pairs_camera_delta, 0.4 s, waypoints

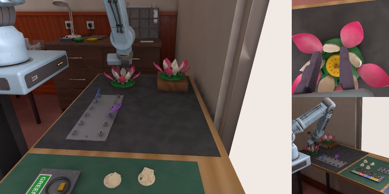R -91 -132 863, -3 49 87, 100 -3 5, 32. Camera 324, 0 -90 -44

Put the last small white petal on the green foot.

position x=+0 y=-59 z=-47 rotation rx=+0.2 ry=+0.1 rz=-0.1 grip=+33
